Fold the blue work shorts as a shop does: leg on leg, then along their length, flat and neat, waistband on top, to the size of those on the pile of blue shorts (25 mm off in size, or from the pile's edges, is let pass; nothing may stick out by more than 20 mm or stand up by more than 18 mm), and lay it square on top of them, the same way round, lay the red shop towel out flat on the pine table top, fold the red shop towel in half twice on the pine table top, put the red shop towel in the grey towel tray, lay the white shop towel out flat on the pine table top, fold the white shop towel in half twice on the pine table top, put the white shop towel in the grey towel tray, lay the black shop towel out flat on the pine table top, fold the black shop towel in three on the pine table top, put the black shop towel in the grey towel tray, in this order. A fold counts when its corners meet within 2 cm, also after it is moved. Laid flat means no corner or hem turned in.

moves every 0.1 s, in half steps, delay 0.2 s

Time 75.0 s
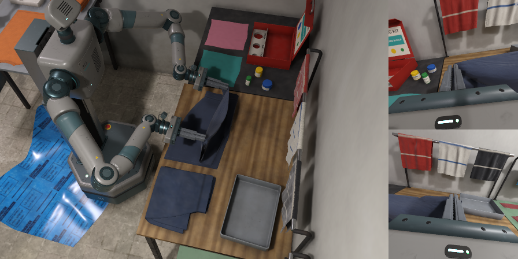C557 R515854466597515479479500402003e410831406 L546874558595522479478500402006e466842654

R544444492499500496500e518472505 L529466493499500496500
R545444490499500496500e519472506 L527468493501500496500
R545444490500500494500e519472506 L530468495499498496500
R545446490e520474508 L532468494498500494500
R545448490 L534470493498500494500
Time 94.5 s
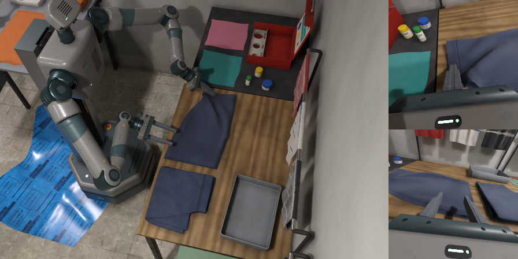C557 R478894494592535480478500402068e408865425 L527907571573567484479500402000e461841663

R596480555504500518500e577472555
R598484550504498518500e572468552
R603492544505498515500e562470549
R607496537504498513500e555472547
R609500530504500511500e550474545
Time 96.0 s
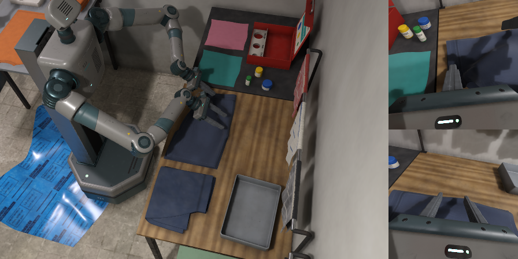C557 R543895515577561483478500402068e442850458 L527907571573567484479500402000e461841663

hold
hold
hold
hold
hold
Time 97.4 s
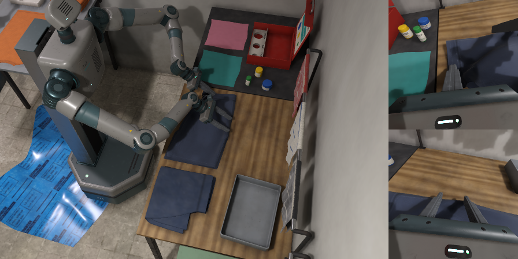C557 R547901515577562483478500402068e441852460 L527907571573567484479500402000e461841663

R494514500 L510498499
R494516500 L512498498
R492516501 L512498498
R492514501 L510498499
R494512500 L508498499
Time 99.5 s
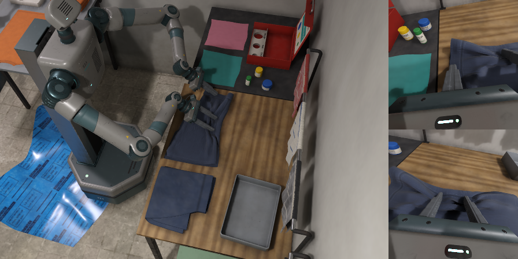C557 R525906520579558483479500402068e434861455 L530907571573567484479500402000e462840662

R435500515e485520499
R435500515499500498503e483522499
R435500515499500498503e484520501
R435500515499500496500e484520501
R435500513499500496497e486520502
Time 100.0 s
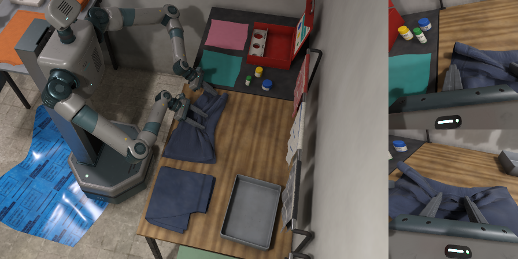C557 R512906523581556482479500402071e430865454 L530907571573567484479500402000e462840662

R433500513e486522502
R435500513499500498500e485522505
R435500515e485522507
R435502515499500498500e484520509
R435500515499500496500e485522511
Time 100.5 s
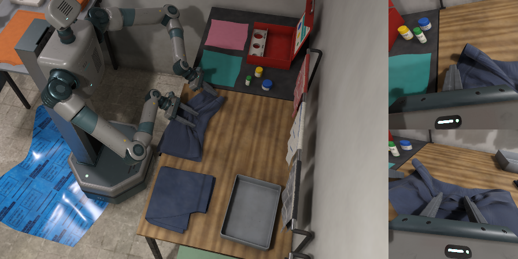C557 R499906526582554482479500402068e427870455 L530907572573567484479500402000e462840662

R435500515499500496503e485522511
R435500515499500496500e485522513
R436498517499500496500e486522515
R435498515498500494497e486522515
R439488513e490518516
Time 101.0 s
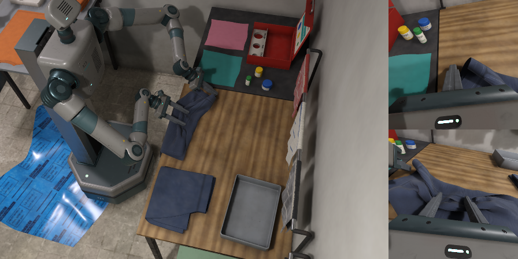C557 R485906529584551482479500402071e424874457 L530907571573567485479500402000e462840662

R447476511e496510514
R462470506e502502512
R478470503
R490478501
hold
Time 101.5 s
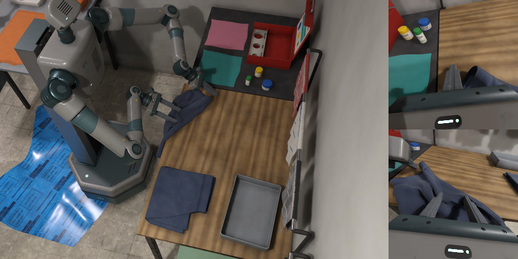C557 R476902531585550481479500402068e423876460 L530907572573567484479500402000e462840662

R497494499500500500503
hold
R499498498
hold
hold
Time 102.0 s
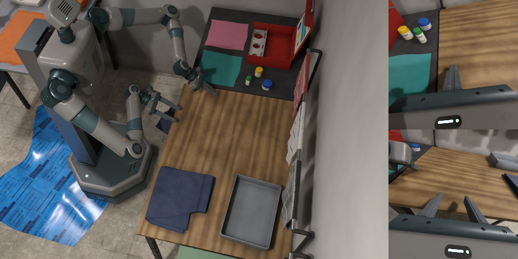C557 R476901531585550481479499402071e423876460 L530907571573567484479500402000e462840662

hold
hold
hold
hold
hold
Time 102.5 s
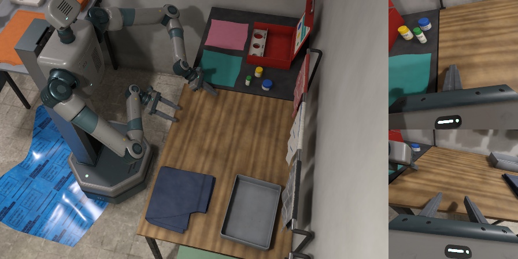C557 R476901531585550481479499402071e423876460 L530907571573567484479500402000e462840662

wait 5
R498486494502500506500 L494480500501500504510
R498472488504500513500 L489460504501500510524
R496454470505500523500 L476436510503500516500
R493446452507500529500e516464457 L461426517504500520509
R491450440507500534500e521448443 L452432520505500523500
R488462437507500535500e525432435 L452444520506500525506
R487474439507502535500e518438438 L458462520507500529500
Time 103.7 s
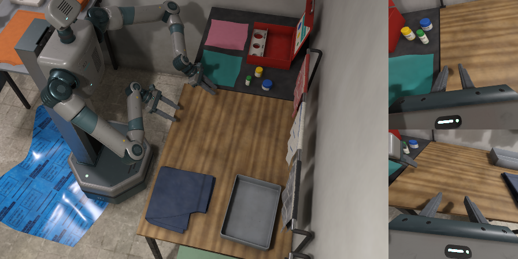C557 R476894526577561483479500402071e426871454 L526898574567573486479500402033e463832665

R486482444507502535500e506450441 L464472520507500529506
R485486442508500537500e499450437 L464480520505500530500
R483486436508500537500e497438425 L461482523505500530505
R481486428508500537500e496416411 L458482526505500530500
R479488421507500535500e491400402 L454482527508500531506
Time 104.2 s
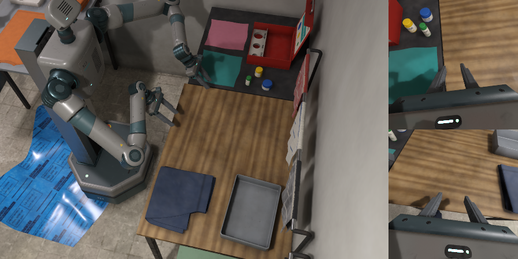C557 R474889514559580487479500402071e428859441 L518891578551586489479500402050e464823667

R478488413507500535500e481390395 L451484531508500531500
R476490407508502537500e467402397 L447486532508500531506
R476490400510502537500e450424405 L447486536507500529500
R475490397510500537500e441442416 L443486539505500530506
R474492393510500537500 L442486542505500530500
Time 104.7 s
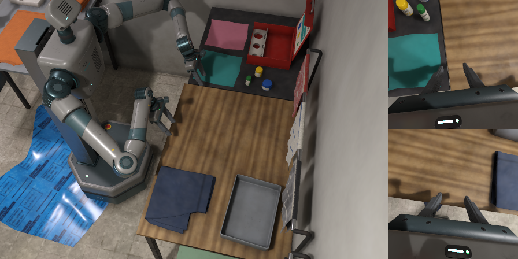C557 R470887497536593491479499402071e423839420 L509888584531595493479500402062e463817670

R474492393507500535500 L441488540505500530500
R477494409505500530500 L450492533506500525500
R484494430505500522500 L460494526506500519500
R488496458502500514500 L476496516
L488496508502500506503
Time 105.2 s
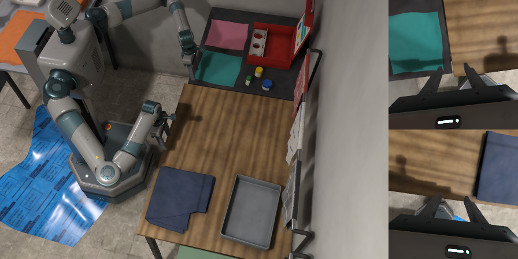C557 R465886476513599497479500402071e411832407 L498886592512599497479500402068e461815674

hold
hold
hold
L497498499500500500503
hold
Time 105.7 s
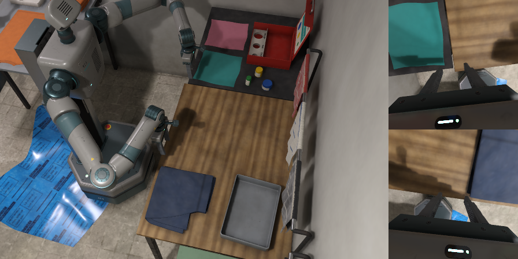C557 R464886472508600498479500402071e409831406 L496886594508600498479500402070e460815674

hold
hold
L498498501
R499500503
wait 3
B499501500
B492504500
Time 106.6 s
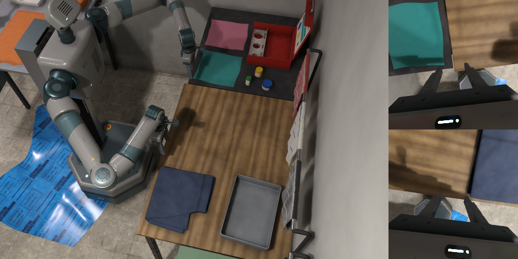C557 R464886473508600498479500402071e410831406 L496886594508600498479500402071e460815674

B482510500
L495496504499500498500 B475514500
B478513500
R497494503
B497502500
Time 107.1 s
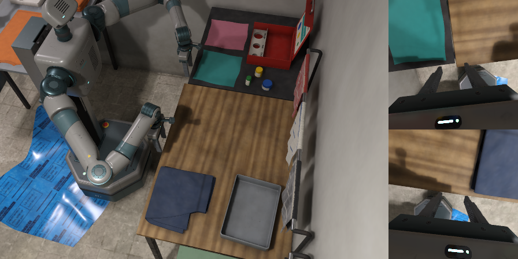C557 R456885479509600498479500402071e402831412 L488885600509600498479500402071e453814681

L509506489
B499500500
B498501500
B496502501
B495503500
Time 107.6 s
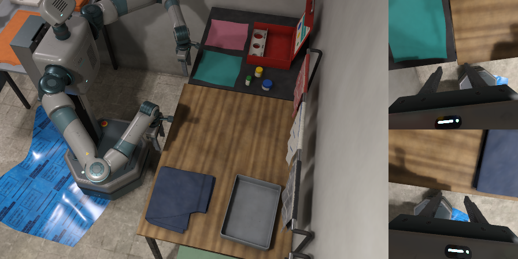C557 R457886479508600498479500402071e402831413 L488886600508600499479500402071e452815681

B494504500
B493504500
B493504500
B493504500
B492504500
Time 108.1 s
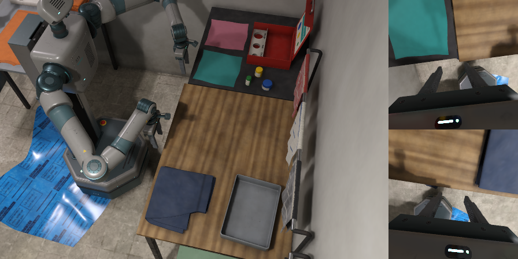C557 R454886482508600498479500402071e399831415 L485886603508600498479500402071e450815684

B492505500
B491505500
B491505500
B490505500
B490506500
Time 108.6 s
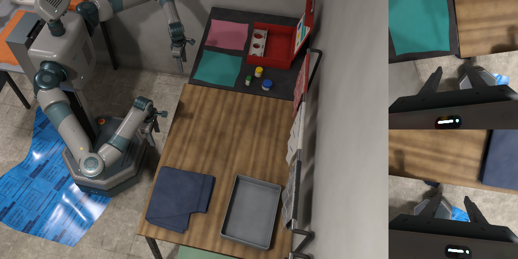C557 R450886485508600498479500402071e395831419 L482886607508600498479500402071e446815687

B490506500
B490506500
B491506500
B491505500
B491505500
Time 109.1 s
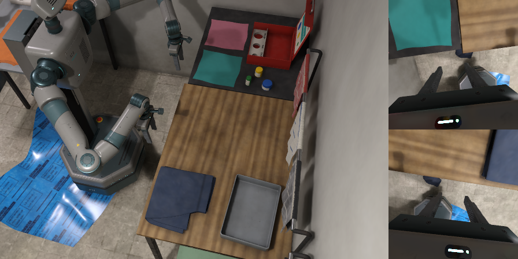C557 R446886489508600498479500402071e391831423 L477886611508600498479500402071e442815691

B490505500
B491505500
B491505501
B492505501
B492505500
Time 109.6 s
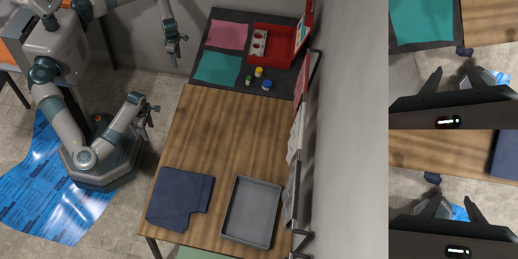C557 R442886493508600498479500402071e387831426 L473886614508600498479500402071e437815695

B493504499
B493504500
B494503500
B495503500
B496502500
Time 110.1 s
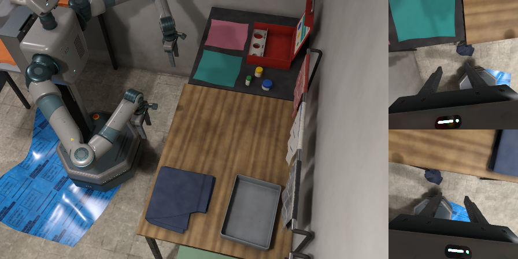C557 R439886496508600498479500402071e384831429 L470886617508600498479500402071e434815698

B497502500
B497501500
hold
B499501500
hold
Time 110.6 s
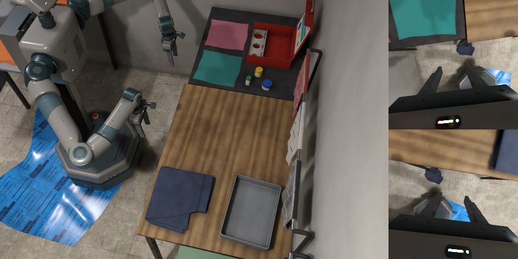C557 R437886497508600498479500402071e382831430 L469886618508600498479500402071e433815699

hold
hold
hold
hold
hold
hold
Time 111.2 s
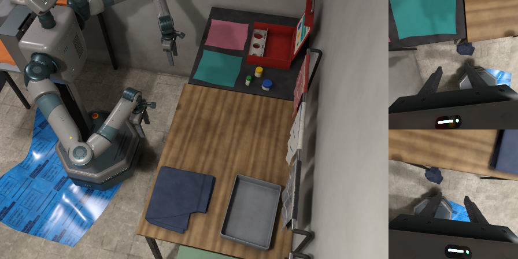C557 R437886497508600498479500402071e382831431 L469886618508600498479500402071e433815699

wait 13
E503510
E512530
E520552
E524560
E518546
hold
hold
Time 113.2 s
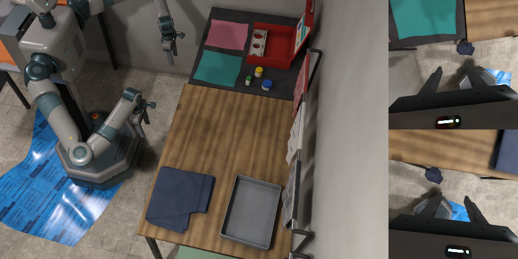C557 R437886497508600498479500402071e382831431 L469886618508600498479500402071e433815699

hold
hold
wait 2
R498504517 L493504497
R500510537500500502500 L486510493500500502500
R499518564501500504500 L479518486501500504500
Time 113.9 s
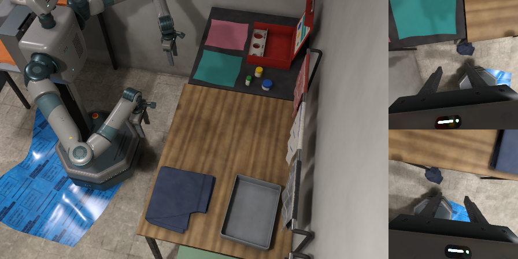C557 R437886497508600498479500402071e383831431 L469886618508600498479500402071e433815699

R503522581501500506500 L474524483501500506500
R502526592502500508500 L471526482502500508500
R502528596502500508500 L469528482502500508500
R501528598502500508500 L469528480502500508500
R500526596503500505500 L469528480502500508500
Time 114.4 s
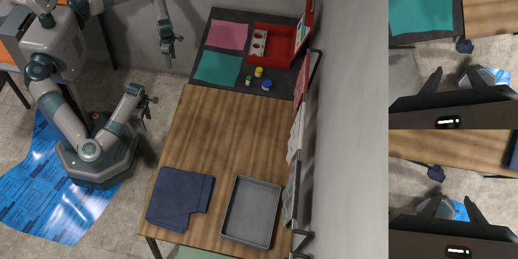C557 R438890511505600498479499402071e393837442 L464890616505600499479500402071e435817696

R499522580503500505500e544520560 L474522483
R499518560e534504542 L479516488501500504500
R499510535e524492524 L486508493
hold
L495500497
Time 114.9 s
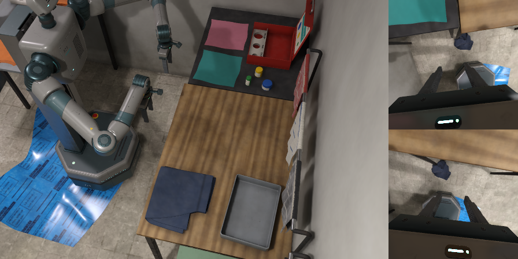C557 R438895528500600500479500402071e403840453 L459895612501600500479500402071e436820694

hold
hold
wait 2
R498504500 L498504500
R498512498e500514502 L498510500e502510498
R498520498e500524502 L498520498e502520498
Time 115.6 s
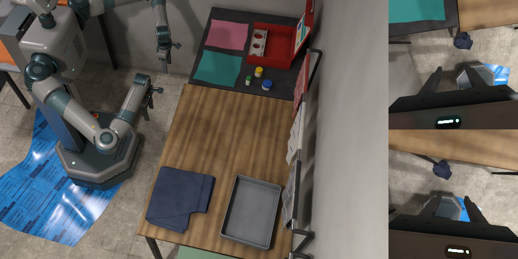C557 R438896529500600500479500402071e403840453 L459896612500600500479500402071e436821693

R498528498e502532502 L498528498e502532498
R498536500e502540502 L500536498e502540498
R498544500e502546502 L498544500e502548498
R498552500e500554502 L498552500e502554498
R498560498e498558502 L498558500e502560498
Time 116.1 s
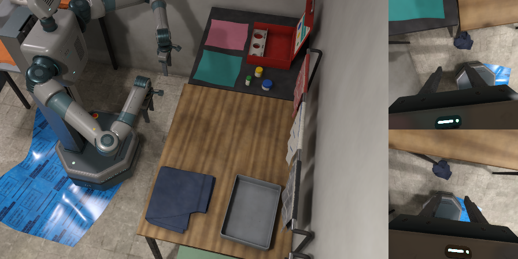C557 R438904530500600500479500402071e403846453 L459904612500600500479500402071e436827693

R498564498e498562502 L498564498e501562496
R498566498e498562502 L498564498e501562496
R498560500e500560502 L498560498e502560498
R498558500e500558502 L498556500e502560498
R498554500e500558502 L498554500e502558498
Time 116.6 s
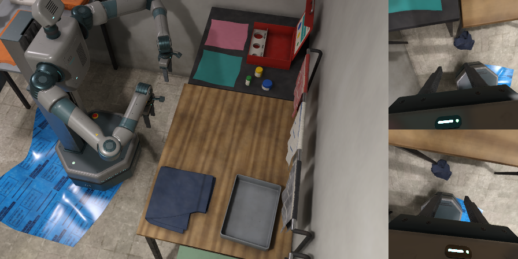C557 R438916529500600500479500402071e403858453 L459916612500600500479500402071e436839693

R498554498e500556502 L498554500e502558498
R498550498e500554502 L498550498e502556498
R498548498e500552502 L498548498e502554498
R498546500e502550502 L498546498e502550498
R498552500e500554502 L498550500e502554498
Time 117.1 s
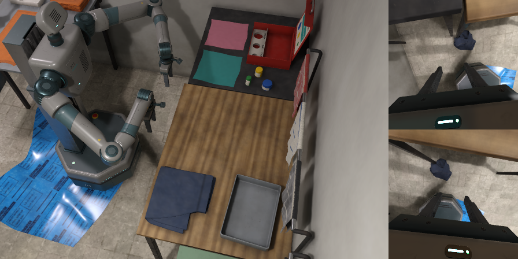C557 R438927529500600500479500402071e403870453 L459927612500600500479500402071e436851693

R498552500e500554502 L498552500e502554498
R498552498e500554502 L500552500e502554498
R498550498e500552502 L500550498e502552498
R498550498e500552502 L498550498e502552498
R498550498e500552502 L498548498e502552498
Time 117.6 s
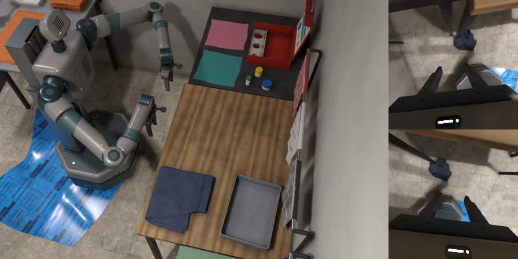C557 R438938529500600500479500402071e403881453 L459938612500600500479500402071e436861693

R498550500e500552502 L498550500e502554498
R498550500e500552502 L498550500e502554498
R500546500e502550502 L498546500e502550498
R500550500e502552502 L498550498e502554498
R500550498e502554502 L500550498e502554498
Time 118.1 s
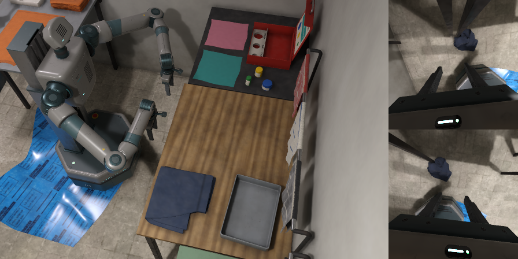C557 R438948530500600500479500402071e402891453 L459948612500600500479500402071e436872693

R498556498e500558502 L500554498e502558498
R498554498e500556502 L500552500e502556498
R498554500e500556502 L498554500e502556498
R498552500e500554502 L498552500e502556498
R498552500e500556502 L498552500e502556498
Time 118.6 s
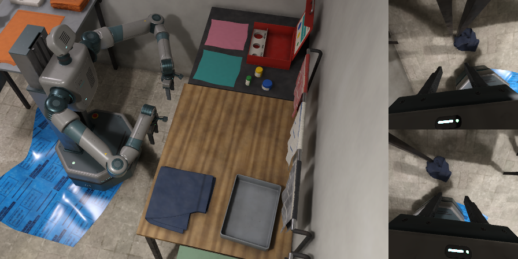C557 R438960529500600500479500402071e403903453 L459960612500600500479500402071e436883693

R498554500e500556502 L498552498e502556498
R498554498e500556502 L498554498e502556498
R498554498e500556502 L498552498e502556498
R500552498e500554502 L500552500e502556498
R498550500e500552502 L500548500e502554498
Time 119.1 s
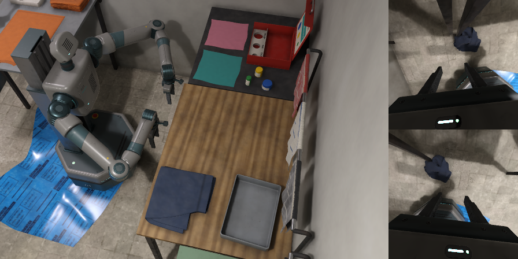C557 R438972529500600500479500402071e403914453 L459972612500600500479500402071e436895693

R500546500e502550502 L498548500e502552498
R498550500e502554502 L498550500e502554498
R498554500e500558502 L498556500e502558498
R498556500e500558502 L500554498e502558498
R500554500e500556502 L500554498e502558498
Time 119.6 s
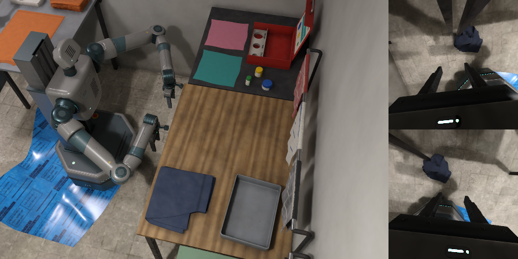C557 R438983530500600500479500402071e403925453 L459983612500600500479500402071e436906693

R500552498e500554502 L498550498e502554498
R500546498e502552500 L498546500e502552500
R498538498e502548500 L498538500e502548500
R498530500e502538502 L500530500e502540500
R498522500e502528502 L500522500e502528498
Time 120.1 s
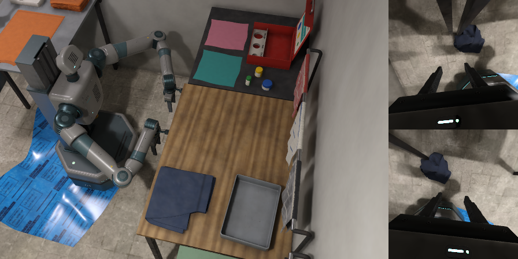C557 R438992529500600500479500402071e403936453 L459993612500600500479500402071e436917693

R500514500 Le502516498
hold
hold
hold
hold
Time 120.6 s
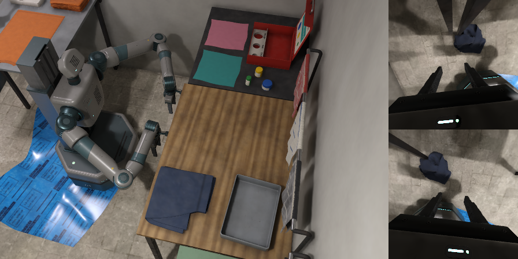C557 R438996529500600500479500402071e403939453 L459995612500600500479500402071e436920693

R498506500 L498506498
R498516500e500518502 L498518498e502520498
R498532500e500534502 L498534498e502536498
R498548498e500550502 L500548500e500550498
R500560498e498558500 L500560500e500560498
R500562498e498560500 L500562500e500560498
R500560500e498560502 L498560500e500560498
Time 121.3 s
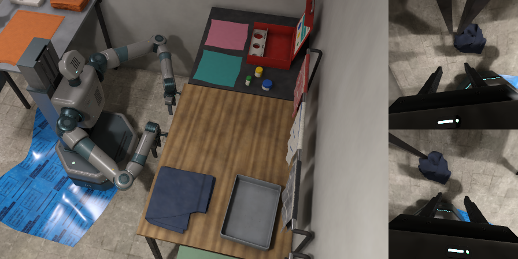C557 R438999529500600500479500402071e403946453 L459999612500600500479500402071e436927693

R498552500e500554502 L498550500e500554498
R498550500e500552502 L498548500e500552498
R498548500e500550502 L498546500e502550498
R498550500e500552502 L500550498e502552498
R498550500e500552502 L500550498e502552498
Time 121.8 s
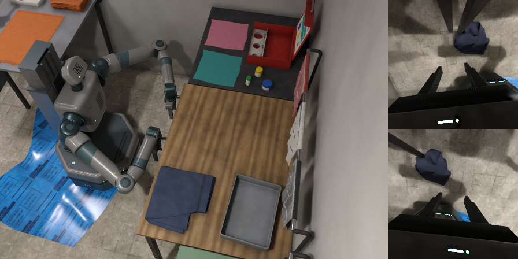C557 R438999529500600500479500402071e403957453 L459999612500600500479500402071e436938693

R500548500e500550502 L500546498e502552498
R500546500e500548500 L498544500e500550500
R500546498e500548500 L498546500e500550500
R498546498e500550500 L498548500e500550500
R498546498e500552500 L500548500e502550500
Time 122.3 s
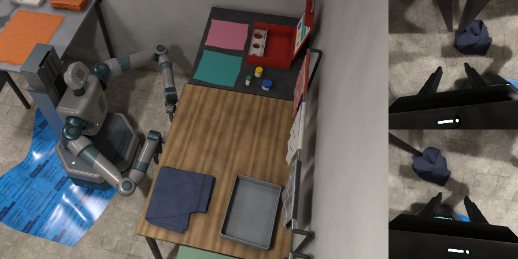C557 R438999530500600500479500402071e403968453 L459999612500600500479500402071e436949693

R500542500e502550502 L500542500e502550500
R500532500e504542501 L500532500e502542500
R500518500
hold
hold
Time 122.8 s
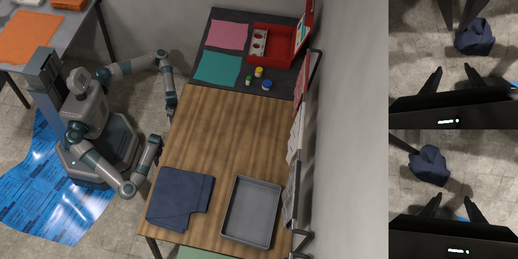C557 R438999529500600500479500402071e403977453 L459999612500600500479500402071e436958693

hold
hold
R499508494 L497514486
R495514487500500500504 L494530475500500500503
R493526479 L492552455
R492532471500500500505 L490568445500500500503
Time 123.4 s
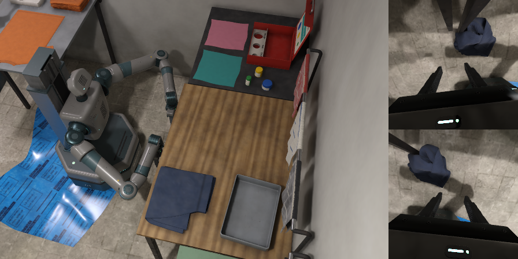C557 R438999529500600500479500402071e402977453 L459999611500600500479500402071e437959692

R493536467 L488578435
R492538465 L489580433500500500503
R493538467 L489580431
R493538467500500500505 L489580431500500500503
R493538467 L489580431e514552432
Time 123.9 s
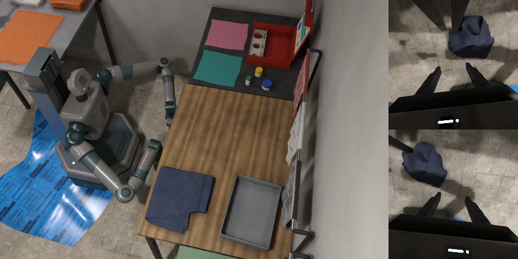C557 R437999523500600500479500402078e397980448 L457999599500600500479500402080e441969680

R492538465500500500503 L487582431498500500503e511552428
R493538467 L489580433
R492540465500500500503 L489580431498500498503
R493538467 L489580433
R493538467 L489578433
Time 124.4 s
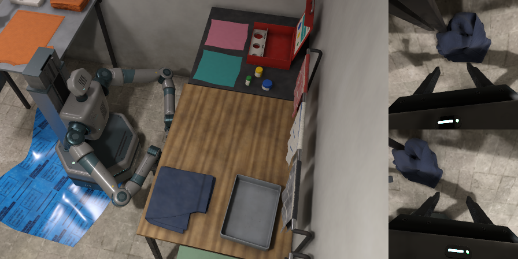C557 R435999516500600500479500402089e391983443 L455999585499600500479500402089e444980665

R494530473 L490566445
R495522479 L495550456
R495512489 L496528474
R497506495 L499512488
L500502498500500500500
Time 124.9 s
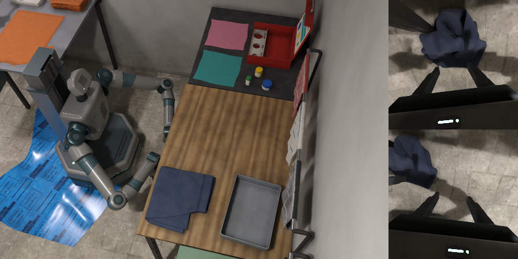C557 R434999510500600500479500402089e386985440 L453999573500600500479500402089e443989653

hold
R500498500
hold
hold
hold
R502498500 L500500502
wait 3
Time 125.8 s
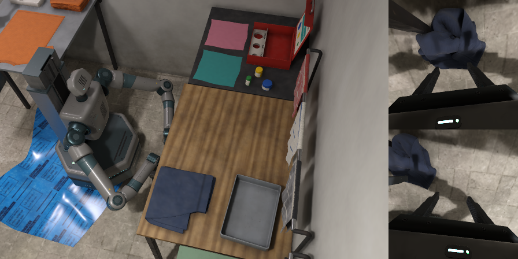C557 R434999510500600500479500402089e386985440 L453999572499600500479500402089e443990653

L500498500
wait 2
L500500500502506498500
L498500500501514494500
L497502503502522491500
L495504503502528489496e505492497
L497504503503532487500
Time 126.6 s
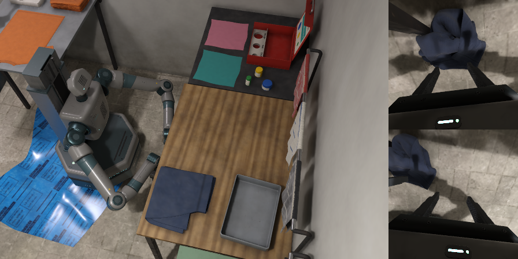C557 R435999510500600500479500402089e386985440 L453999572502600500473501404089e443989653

L497504503503534485496
L497504503503534485500
L495504505503534485500
L495504505503534487500
L495504505503532487497
